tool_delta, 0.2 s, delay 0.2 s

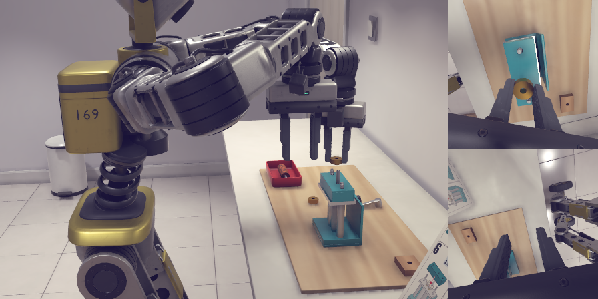R 121 289 924, 0 100 0, -100 0 -5, 36. L 237 384 1188, -1 100 0, 94 1 -34, 26. Base. Camera 581, -1 29 96, 100 3 0

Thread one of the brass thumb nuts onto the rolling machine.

R500500500 L457521499500500446475
